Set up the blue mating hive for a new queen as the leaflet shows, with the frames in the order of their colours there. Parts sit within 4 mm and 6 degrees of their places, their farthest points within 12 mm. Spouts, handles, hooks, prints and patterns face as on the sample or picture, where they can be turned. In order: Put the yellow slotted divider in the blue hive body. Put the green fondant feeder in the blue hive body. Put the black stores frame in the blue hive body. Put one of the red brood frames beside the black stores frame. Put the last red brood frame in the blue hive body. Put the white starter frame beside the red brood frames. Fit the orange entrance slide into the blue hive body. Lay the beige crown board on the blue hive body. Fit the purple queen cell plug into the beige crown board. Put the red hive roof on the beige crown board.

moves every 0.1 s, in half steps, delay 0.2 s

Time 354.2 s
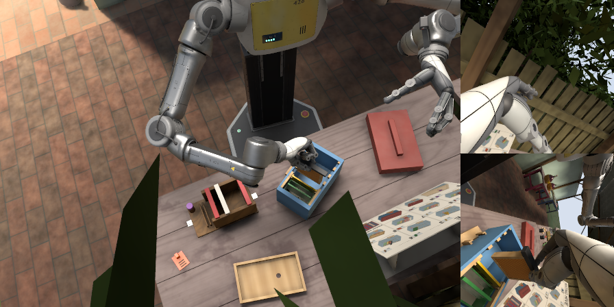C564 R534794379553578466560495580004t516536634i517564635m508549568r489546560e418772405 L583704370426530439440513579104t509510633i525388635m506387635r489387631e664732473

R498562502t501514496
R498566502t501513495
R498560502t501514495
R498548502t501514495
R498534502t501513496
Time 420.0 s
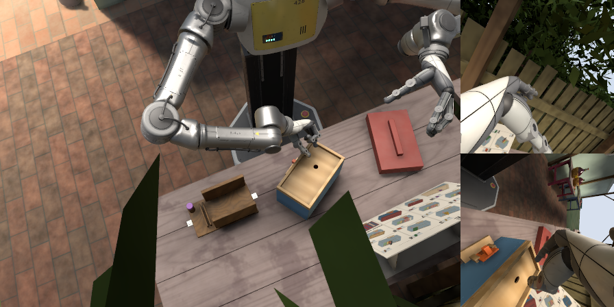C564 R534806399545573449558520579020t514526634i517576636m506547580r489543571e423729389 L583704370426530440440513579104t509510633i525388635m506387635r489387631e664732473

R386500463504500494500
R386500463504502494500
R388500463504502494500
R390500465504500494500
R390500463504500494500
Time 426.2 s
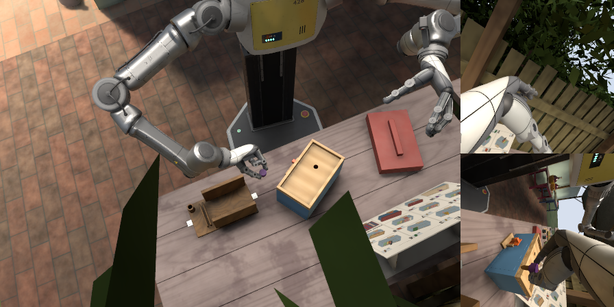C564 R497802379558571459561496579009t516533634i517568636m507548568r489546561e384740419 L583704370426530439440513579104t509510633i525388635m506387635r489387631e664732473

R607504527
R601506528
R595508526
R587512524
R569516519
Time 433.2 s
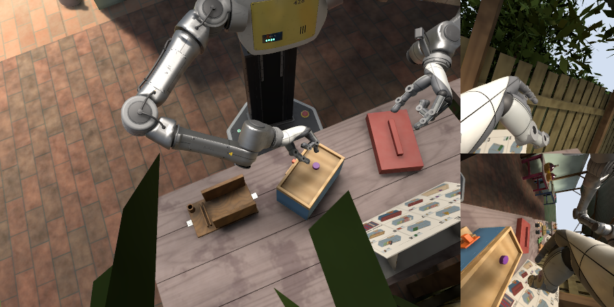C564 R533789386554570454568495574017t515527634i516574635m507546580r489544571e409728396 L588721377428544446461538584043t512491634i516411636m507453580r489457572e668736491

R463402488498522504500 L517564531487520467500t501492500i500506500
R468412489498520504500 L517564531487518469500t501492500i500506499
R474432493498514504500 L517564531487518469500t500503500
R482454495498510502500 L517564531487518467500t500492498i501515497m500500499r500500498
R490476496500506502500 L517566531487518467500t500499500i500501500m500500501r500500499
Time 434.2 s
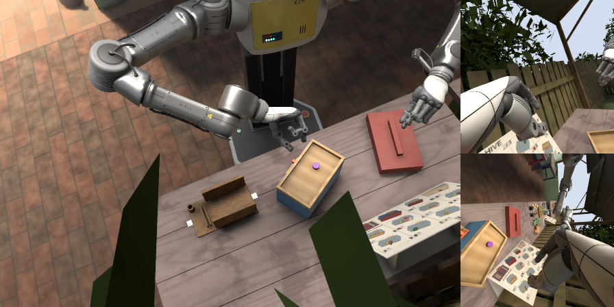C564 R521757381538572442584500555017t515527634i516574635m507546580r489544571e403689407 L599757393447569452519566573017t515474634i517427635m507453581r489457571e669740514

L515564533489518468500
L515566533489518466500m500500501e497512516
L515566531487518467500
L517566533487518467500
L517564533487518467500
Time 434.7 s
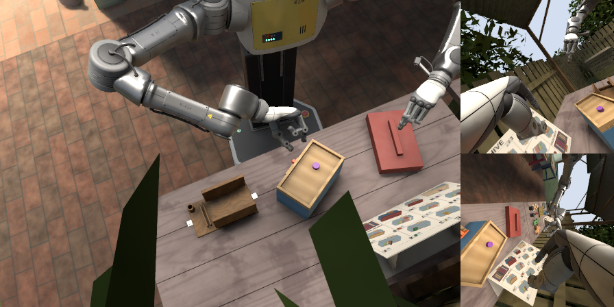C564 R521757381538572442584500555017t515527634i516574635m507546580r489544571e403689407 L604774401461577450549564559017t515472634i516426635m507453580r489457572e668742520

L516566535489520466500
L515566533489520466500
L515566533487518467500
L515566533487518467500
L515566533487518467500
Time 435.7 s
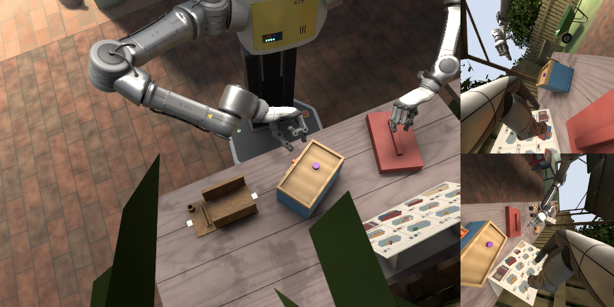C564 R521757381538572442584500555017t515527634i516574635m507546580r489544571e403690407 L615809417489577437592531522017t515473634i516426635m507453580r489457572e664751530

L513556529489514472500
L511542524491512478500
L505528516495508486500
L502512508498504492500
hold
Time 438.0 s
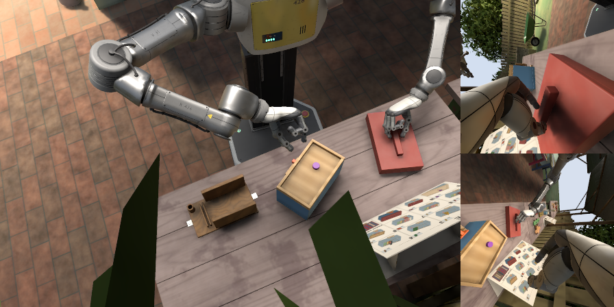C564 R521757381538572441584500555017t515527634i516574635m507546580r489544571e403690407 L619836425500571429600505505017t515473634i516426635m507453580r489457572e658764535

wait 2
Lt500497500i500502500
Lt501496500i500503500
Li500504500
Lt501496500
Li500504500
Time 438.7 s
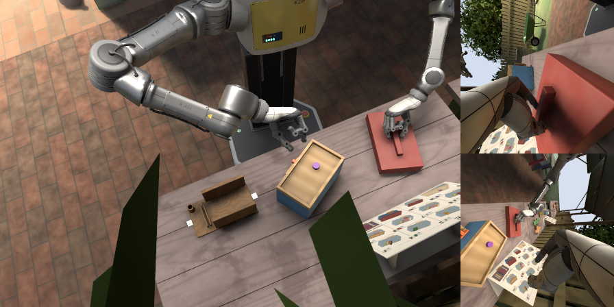C564 R521757381538572441584500555017t515527634i516574635m507546580r489544571e403690407 L619838425500571429600505505015t515471634i516427635m507453580r489457572e658765535

Lt500497500i500504500
Lt500497500
Lt500502500i501504500
Lt499500500i500501500
Lt501490497i502510497m500500498r500500498
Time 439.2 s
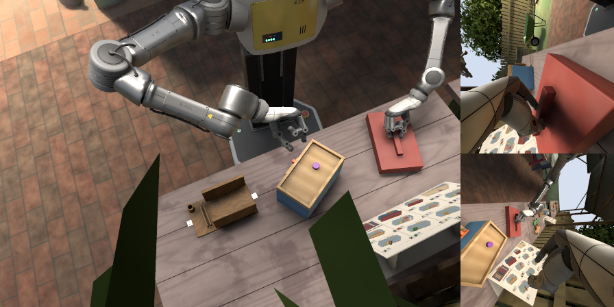C564 R521757381538572441584500555017t515527634i516574635m507546580r489544571e403690407 L620837425500571429600505505008t516467634i517432635m507453580r489457572e658765535

Lt502478493i503520492m500500496r500500497
Lt503472490i505526489r500500497
Lt502474490m500500497r500500497
Lt503474490m500500497r500500497
L498488500t502474490m500500497r500500497
L498474500t502474490m500500497r500500497
L496448500t502474490m500500497r500499497
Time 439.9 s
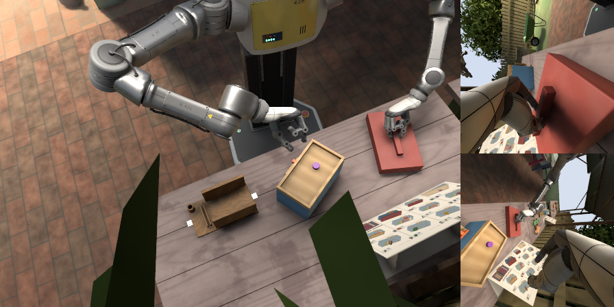C564 R521757381538572441584500555017t515527634i516574635m507546580r489544571e403690407 L620838425500571429600505505005t516465634i517434635m507453576r489457567e658765535

L492424500t502474490m500500497r500499497
L484404495500504500500t502474490m500500497r500499497
L471396487498508500500t502474490m500500497
L457398480498510500500t502474490m500499497r500499498
L445408474500514500500t502474490
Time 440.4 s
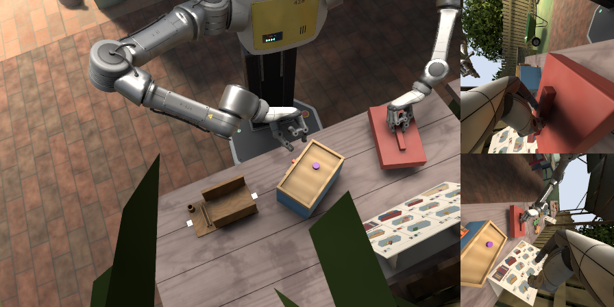C564 R521757381538572441584500555017t515527634i516574635m507546580r489544571e403690407 L618824424500571430600504504005t516465634i517434635m507453571r489456563e662754534

L432418467500518500500t502474490r500498499
L420432459500520500500t502474490e515490421
L412448456500522502500t502474490e508514410
L408462452500524502500t502474490e504528398
L404474452500526502500t502474490e497532388
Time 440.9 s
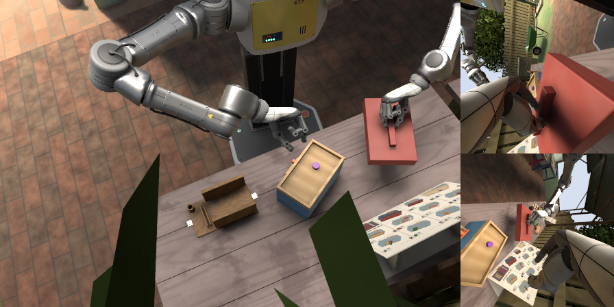C564 R521757381538572441584500555017t515527634i516574635m507546580r489544571e403689407 L603802416492571430600504492006t516465634i517434635m507452568r489454560e668741521

L402482450498526500500t502474490e489540384
L400488450498526500500t502474490
L402494450500526500500t502474490
L400496450500526500500t502474490
L402498450500526500500t502474490
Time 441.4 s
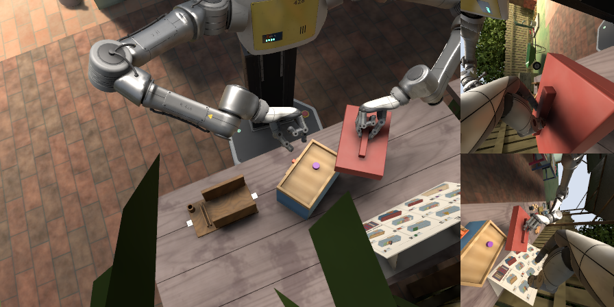C564 R521757381538572441584500555017t515527634i516574635m507546580r489544571e403689407 L579796404476570433596504471006t516465634i517434635m507452568r489453560e666749493

L402498452500524502500t502474490
L404498452500524500500t502474490
L410500456500524500500t502474490
L418502460500522500500t502474490
L432506467500516500500t502474490
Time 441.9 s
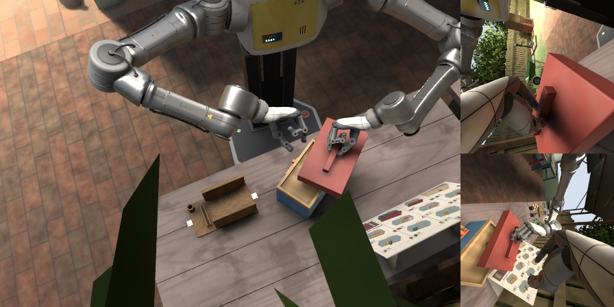C564 R521757381538572441584500555017t515527634i516574635m507546580r489544571e403689407 L553797391462571441587505450006t516465634i517434635m507452568r489453560e654759464

L453508478498510500500t502474490
L474506489498506500500t502474490
Lt502474490
L500498502t502474490
Lt502474490
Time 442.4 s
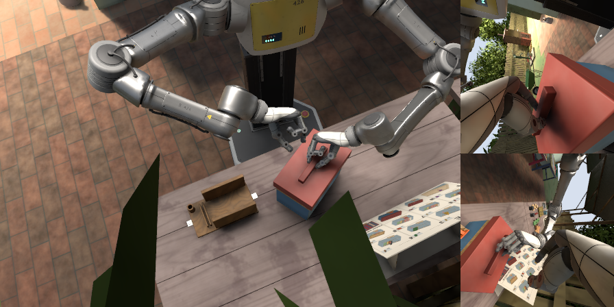C564 R521758381538572442584500555017t515527634i516574635m507546580r489544571e403689407 L537799383454571446579504439006t516465634i517434635m507452568r489453560e642763448

Lt502474490
Lt502474490
Lt502474490
L500502504500498502500t502474490
L500510504498496502500t502474490
L500514504t502474490
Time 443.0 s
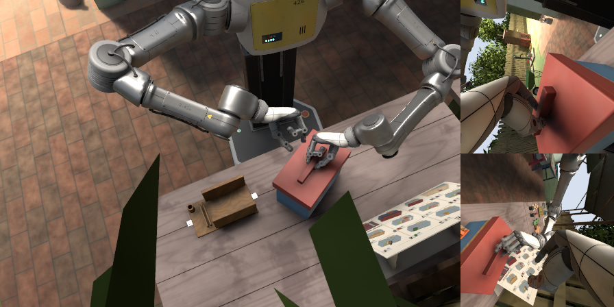C564 R521757381538572442584500555017t515527634i516574635m507546580r489544571e403689407 L537799383454571446579504439006t516465634i517434635m507452568r489453560e641763448

L500512504t502474490
L500510502t502474490
L500510502t502474490
Lt502474490
Lt502474490
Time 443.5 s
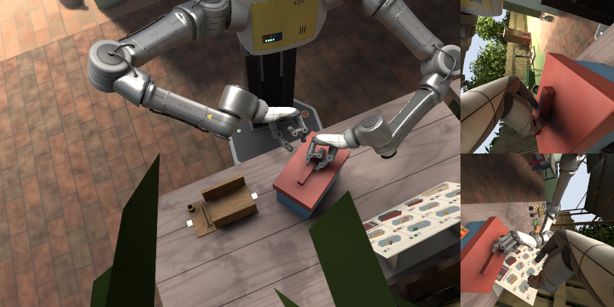C564 R521757381538572442584500555017t515527634i516574635m507546580r489544571e403689407 L537803383454570445580505440006t516465634i517434635m507452568r489453560e641766450

Lt502474490
Lt502474490
Lt502474490
Lt502474490
L500502504t502474490
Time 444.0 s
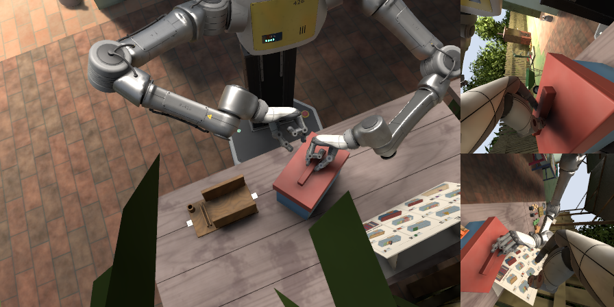C564 R521757381538572442584500555017t515527634i516574635m507546580r489544571e403689407 L537804383454570445580505440006t516465634i517434635m507452568r489453560e641766450

L500510504t502474490
L502516504500502500500t502474490
L502516502t502474490
L500514502t502474490
L500512502t502474490
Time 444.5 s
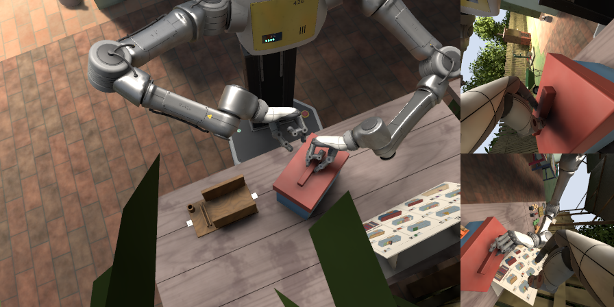C564 R521757381538572442584500555017t515527634i516574635m507546580r489544571e403689407 L537806383454570445579505439006t516465634i517434635m507452568r489453560e641768450

L500508504t502474490
Lt502474490
Lt502474490
Lt502474490
Lt502474490
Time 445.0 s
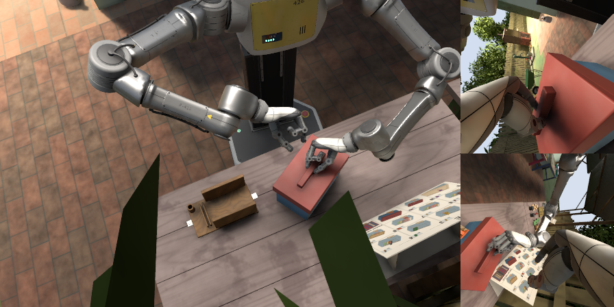C564 R521757381538572442584500555017t515527634i516574635m507546580r489544571e403689407 L537809383454570445579505439006t516465634i517434635m507452568r489453560e640770451

Lt502474490
L500498502t501480493i503519493
Lt500493498i501507498
Lt500501500i500499500
hold
Lt500501500i500499500
hold
Lt500502500i500498500
Lt499506500i500494500m500501503r500501503
Lt499506500i499493500m500503505r500501506
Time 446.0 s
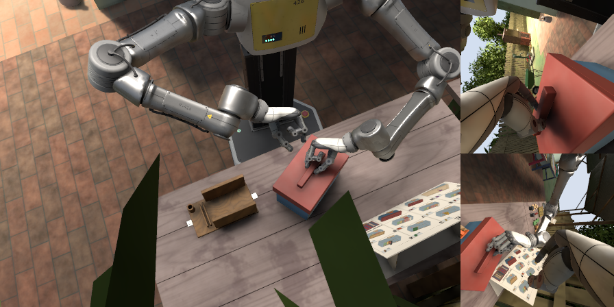C564 R521757381538572442584500555017t515527634i516574635m507546580r489544571e403689407 L537809383454570445579505439010t516467634i517432635m507452568r489453560e640770451

Lt499504500i499496500m500502508
L500498502m500501507r500501506
L500486502m500499506r500502505
L500470502r500502504
L502452504
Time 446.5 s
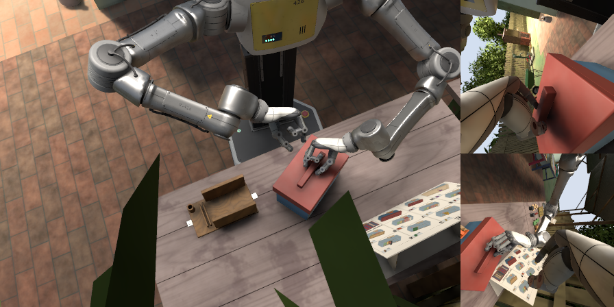C564 R521757381538572442584500555017t515527634i516574635m507546580r489544571e403689407 L537809383454570445579505439017t515473634i516426635m507454577r489455568e640770451

L504440510m499499502r500500501
L509434518r500500501
L513430523
L517432531
L519438533
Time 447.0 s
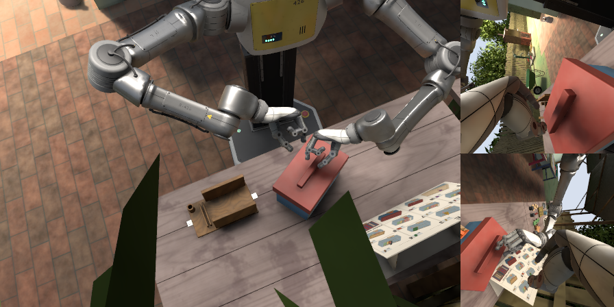C564 R521757381538572442584500555017t515527634i516574635m507546580r489544571e403689407 L538796385454570445579504439018t515473634i516426635m506453580r489457571e643762450

L515452529
L511466522
L505482512
hold
L500498502
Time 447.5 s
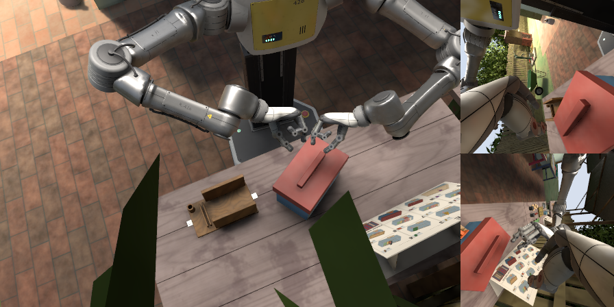C564 R521757381538572442584500555017t515527634i516574635m507546580r489544571e403689407 L542783391454570445579505439018t515473634i516426635m506453580r489457571e650754453

hold
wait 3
L500500504
hold
hold
hold
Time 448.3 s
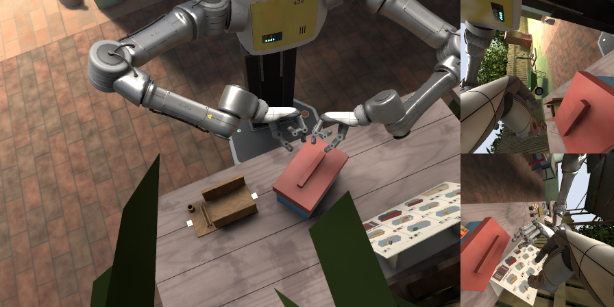C564 R521757381538572442584500555017t515527634i516574635m507546580r489544571e403689407 L542783391454570445579505439018t515473634i516426635m506453580r489457571e650753453

hold
hold
hold
hold
hold
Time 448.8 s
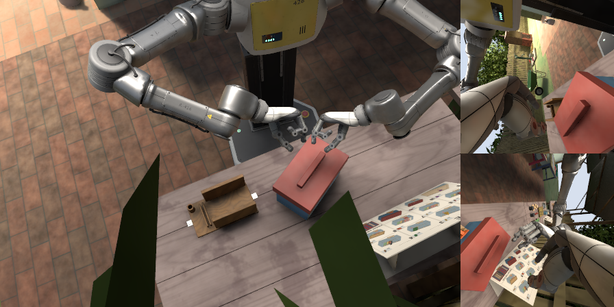C564 R521757381538572442584500555017t515527634i516574635m507546580r489544571e403689407 L542783391454570445579505439018t515473634i516426635m506453580r489457571e650753454

hold
hold
hold
hold
hold
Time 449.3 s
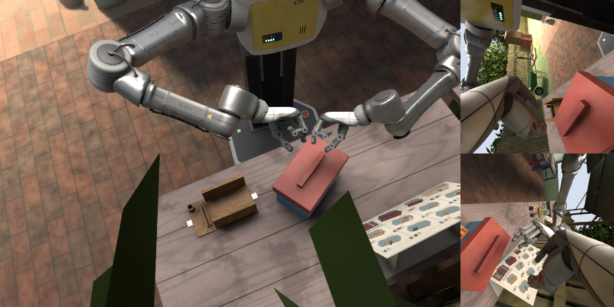C564 R521757381538572442584500555017t515527634i516574635m507546580r489544571e403689407 L542783391454570445579505439018t515473634i516426635m506453580r489457571e650753454

done
